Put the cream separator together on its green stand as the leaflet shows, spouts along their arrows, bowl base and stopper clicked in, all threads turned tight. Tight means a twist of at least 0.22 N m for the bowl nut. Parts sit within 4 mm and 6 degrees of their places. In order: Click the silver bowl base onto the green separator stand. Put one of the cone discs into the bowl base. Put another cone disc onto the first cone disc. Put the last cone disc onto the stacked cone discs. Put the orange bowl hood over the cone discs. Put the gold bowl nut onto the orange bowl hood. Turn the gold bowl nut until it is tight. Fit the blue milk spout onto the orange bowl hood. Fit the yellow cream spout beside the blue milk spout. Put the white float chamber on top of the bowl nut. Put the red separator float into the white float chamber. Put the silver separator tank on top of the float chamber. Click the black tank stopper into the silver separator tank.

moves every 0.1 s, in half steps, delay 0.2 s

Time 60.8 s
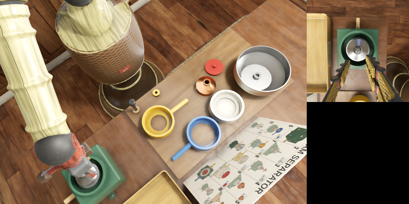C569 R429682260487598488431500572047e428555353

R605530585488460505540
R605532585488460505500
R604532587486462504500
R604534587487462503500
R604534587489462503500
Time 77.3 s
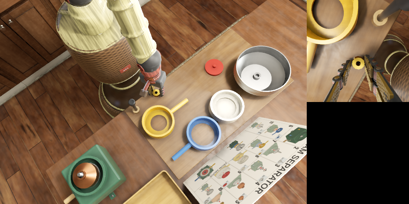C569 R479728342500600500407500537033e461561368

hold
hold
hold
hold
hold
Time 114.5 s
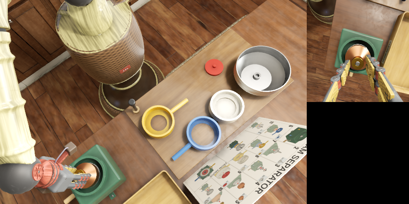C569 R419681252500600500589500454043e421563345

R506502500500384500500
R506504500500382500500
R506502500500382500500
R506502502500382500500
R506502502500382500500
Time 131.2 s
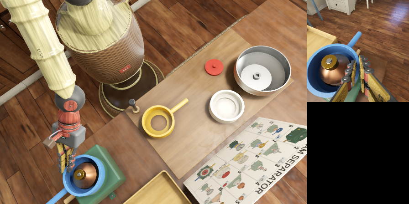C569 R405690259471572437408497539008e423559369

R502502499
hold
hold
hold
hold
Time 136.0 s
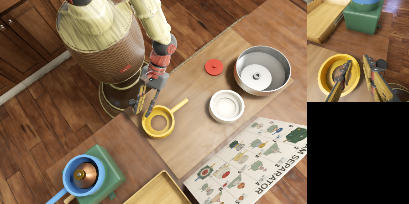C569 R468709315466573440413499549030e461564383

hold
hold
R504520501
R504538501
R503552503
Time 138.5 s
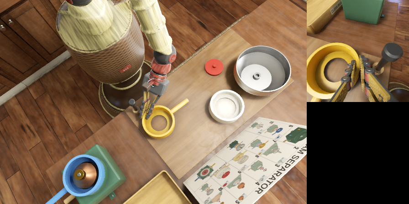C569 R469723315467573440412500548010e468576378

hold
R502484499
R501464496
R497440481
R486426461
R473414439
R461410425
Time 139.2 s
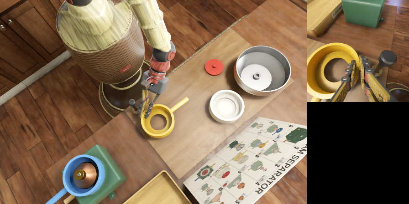C569 R468716314467573440412500548010e464570380

R445414420
R437418422
R430422424
R427422426
R423426427
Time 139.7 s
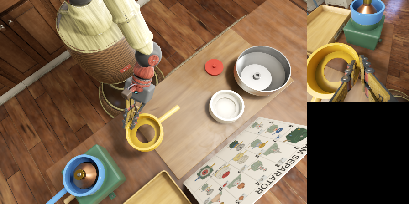C569 R456695297468574441412500548010e447556381

R423426425
R420430424498500501500
R415436425
R408448427
R406460428
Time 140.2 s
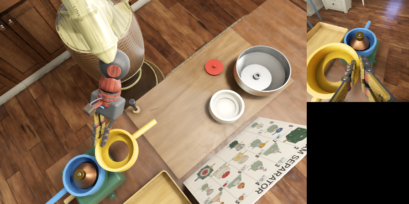C569 R436675278468574440412500548010e433548383

R409484439499500502500
R419506455
R442520471
R463522485
R485516496
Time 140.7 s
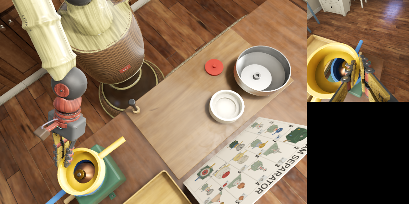C569 R412667262468573440412499547010e425546379

R499508498498498499500
R506504500
hold
hold
R502516501
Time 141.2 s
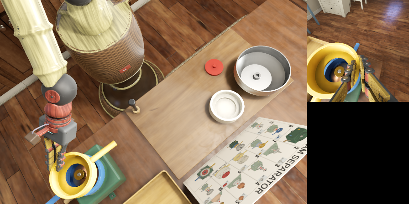C569 R406670260468573439412500547010e423548377

R499530502502500501500
R499544502
R502548499
R504542499
R504530501
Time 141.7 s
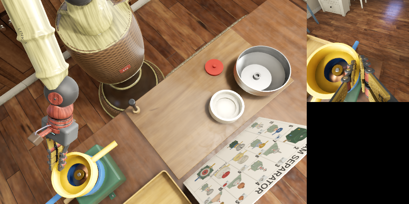C569 R405675260468573440412499547010e423550375

R504520501
R504516499
R504512499
R504510499500500500500
hold
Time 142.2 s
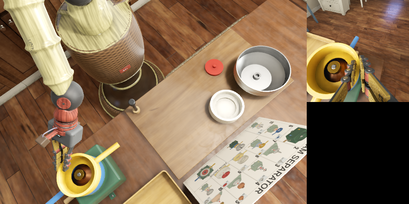C569 R405682260468573440412499547010e424554372

hold
R504502499
hold
hold
hold
R502502501500500500521
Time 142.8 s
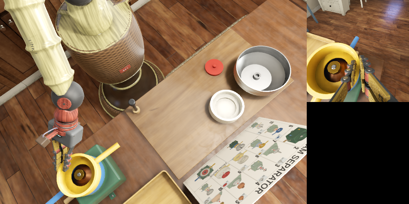C569 R405682260467573440412499547010e424554372

hold
hold
hold
hold
hold
hold
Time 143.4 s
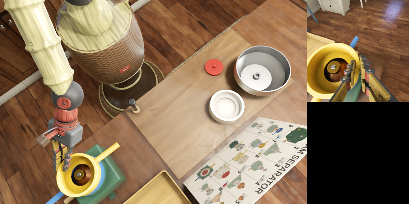C569 R405682260467573440412499547014e424554372

hold
hold
R505496497
R507486498
R507472498
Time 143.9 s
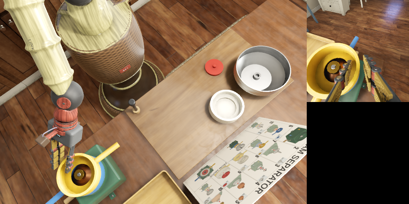C569 R405682260468573440412499547031e424554372

R504460499
R504460499
R504470499
R505486497
hold
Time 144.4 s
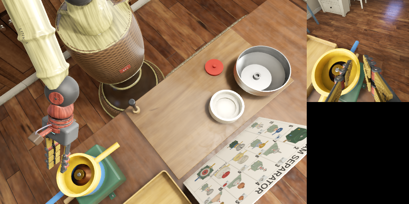C569 R406673260468573440412499547031e423550376

hold
hold
R504502501
hold
hold
R517498505500496500500
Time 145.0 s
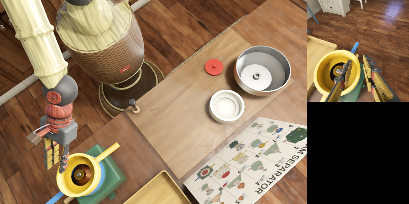C569 R406672260468573440412499547031e423549377

R534494512500494500500
R562486523499490502500
R585482532499486502500
R607484540500480500500
R621486544500476500500
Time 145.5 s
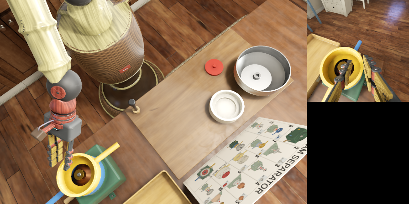C569 R411670263470573438410499543031e425547380

R627494550500476500500
R629500550501476498500
R630512549501476498500
R630520549501474498500
R630530549501474498500
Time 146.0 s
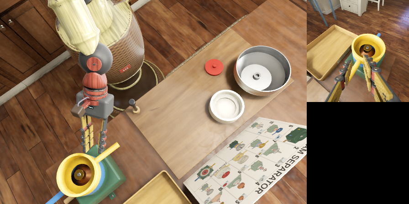C569 R440666275481572433403499526031e429545391

R628534548501476498500
R626542547501476498500
R624548547501476498500
R624552547501476498500
R624554547501476498500
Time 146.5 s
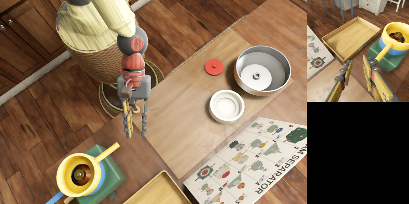C569 R471672288495571430400499506031e436548393

R622556546501476498500
R620560546501476498500
R618560545499476498500
R618564545499476498500
R616566545501476498500
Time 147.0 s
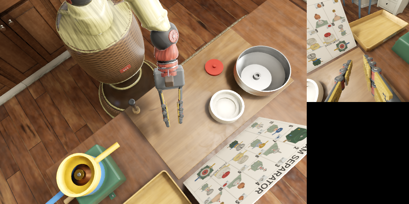C569 R501685301509571430401499487031e449556390

R616568545501476498500
R605564540501478498500
R592558534501482498500
R570544526501486498500
R551532518501490498500
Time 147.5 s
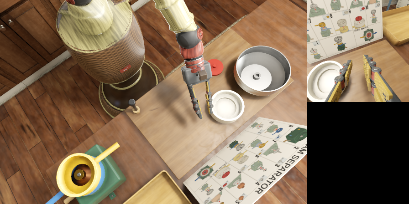C569 R529701313522570432405499468031e466568389

R529518508501494498500
R514508502501496498500
hold
hold
hold
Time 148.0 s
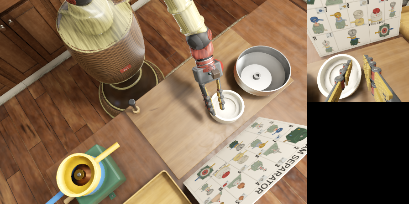C569 R539708317527570434408500462031e472574388

R502516501
R499530502
R498540501
R500540500
R502540501
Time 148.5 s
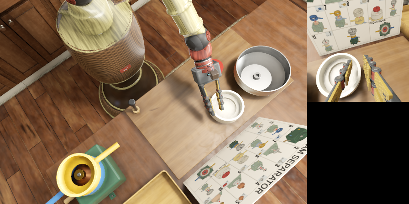C569 R539710317528570434408500461031e473576388

R502540501
R504536501
R502530501
R504518499
hold
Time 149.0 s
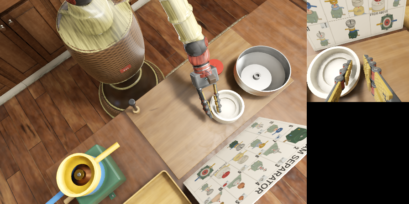C569 R538719317528570434408500461031e476583387

hold
hold
R504504499500500500470
hold
hold
hold
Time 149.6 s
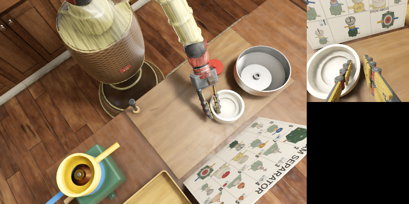C569 R538721317528570434408500461031e476584386

hold
hold
hold
hold
hold
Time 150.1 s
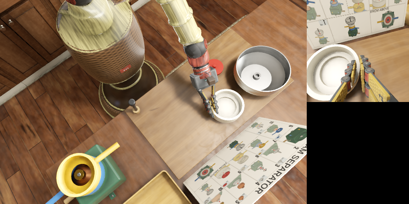C569 R538722317528570434408500461010e476585386

hold
hold
hold
hold
hold
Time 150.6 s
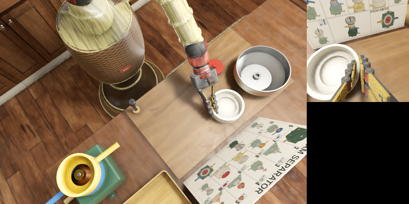C569 R538722317528570434408500461009e476585386

R504484499
R499464498
R478444488500504500500
R449440475500510500500
R423436462500516500500
R407436455500520500500
R399434453499522502500
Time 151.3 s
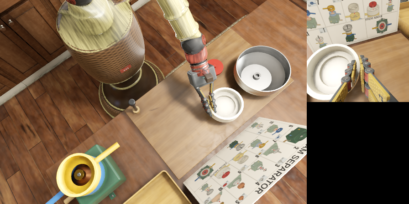C569 R533712315526570433407500463009e470577387

R397434453499524502500
R397434453499524502500
R396436450499524502500
R395436452499524502500
R395436452499524502500
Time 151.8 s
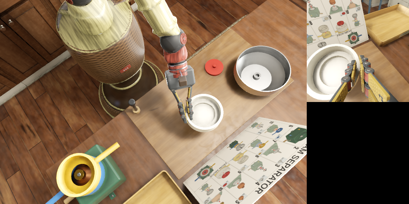C569 R508695304515570430402501480009e454562389

R397434453499522502500
R397436453499522502500
R395436452499524502500
R395436452499524502500
R393440452500524500500
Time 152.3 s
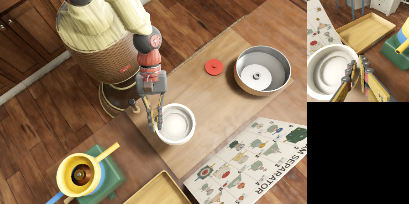C569 R481678292502570429400500497009e439551392

R389446451500524500500
R388456448498524501500
R384466447499526502500
R382480446499526502500
R381488444499526502500
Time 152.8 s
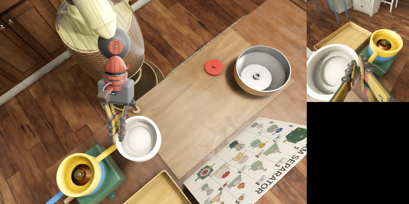C569 R453664280489571430401501517009e429544395

R380502446498526501500
R381510448498526501500
R394518454498522501500
R411520461499518502500
R435518472499514502500
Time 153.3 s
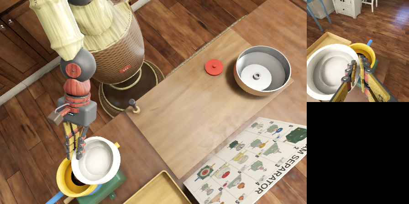C569 R422662267474571434407500537009e425544388

R458512480499510502500
R482506491498506501500
hold
R502502499
hold
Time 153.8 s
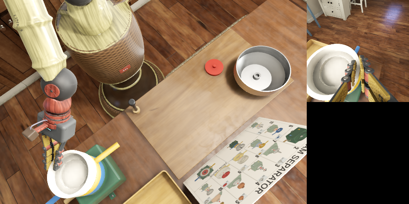C569 R406665260467570437412500547009e423547381

hold
hold
R501508498501500502500
R498516499505500504500
R498522499503500503500
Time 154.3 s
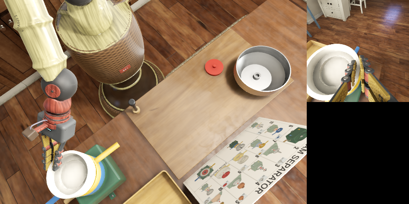C569 R406665260466570437412500547009e423547381

R501522498
R504520501
R506516502
R506512500
hold
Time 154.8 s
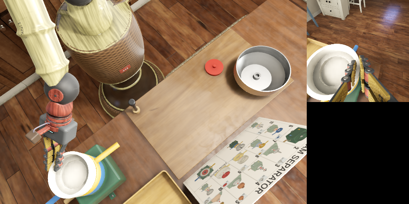C569 R405669260465570438412497547009e424549378

hold
hold
R502504499502500501521
hold
hold
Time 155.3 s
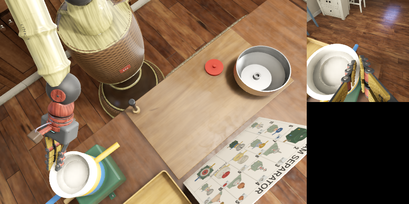C569 R405670260465570438412497547009e424549378

hold
R504504499
hold
hold
hold
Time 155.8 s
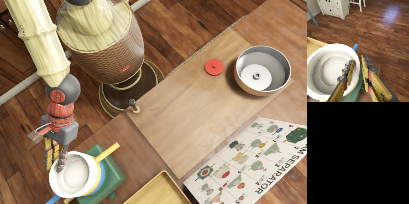C569 R405671260465571438412497547026e424549377

R504496499
R504486499
R504472499
R504462499
R503460497
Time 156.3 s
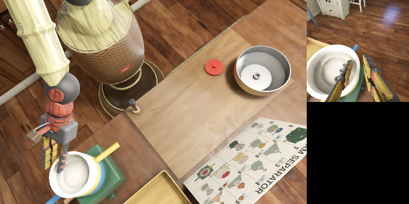C569 R405668260465571438412497547030e424548378

R503468497
R502484499
R504496499
hold
hold
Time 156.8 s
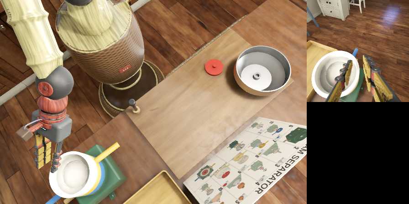C569 R405660260465571438412497547030e423545382

hold
R520498512500498500500
R538492527502494499500
R564484547505490497500
R582482562509486496500
R601486576511482497500
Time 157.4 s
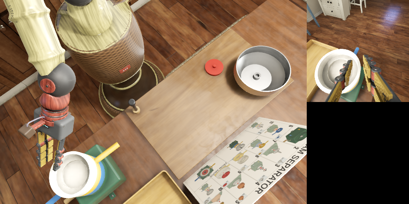C569 R408659262466571438411497545030e423544385

R612492583514480496500
R615504586514480496500
R615514586514480496500
R615530588516480496500
R615540588515480498500
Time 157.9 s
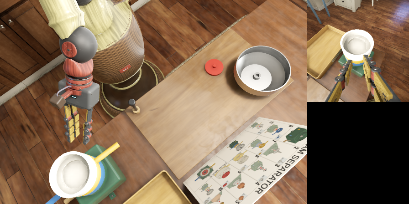C569 R432655281477576440405497532030e424538400

R613550585515480498500
R610558582515480498500
R606566581515480498500
R606568581515480498500
R606568581515480498500
